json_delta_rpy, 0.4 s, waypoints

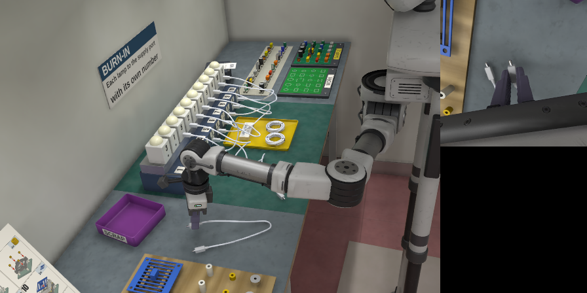R 699 378 59, 15 9 -98, 49 -87 0, 11. Base. Camera 209 1192 926, 35 -75 -56, -93 -34 -13

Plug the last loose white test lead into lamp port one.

{"arm": {"position": {"x": 46.2, "y": -123.0, "z": 57.2}, "rotation": {"roll": 0.2, "pitch": 0.0, "yaw": -15.2}, "grip": 0.00}, "base": {"forward": 0.2, "left": 0.0, "turn_left": 0.0}}
